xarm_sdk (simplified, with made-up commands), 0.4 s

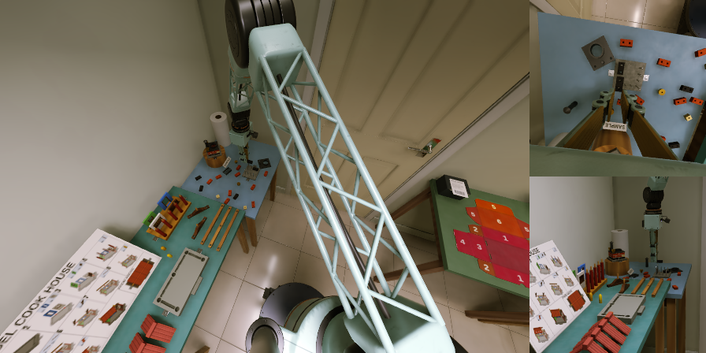R 684 602 93, 0 0 -100, -100 0 0, 16. Camera 47 235 944, 53 20 -82, 35 -94 0
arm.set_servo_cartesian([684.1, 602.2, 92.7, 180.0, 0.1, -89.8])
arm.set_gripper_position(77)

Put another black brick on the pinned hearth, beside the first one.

arm.set_servo_cartesian([684.1, 602.2, 87.3, 180.0, 0.1, -89.7])
arm.set_gripper_position(42)
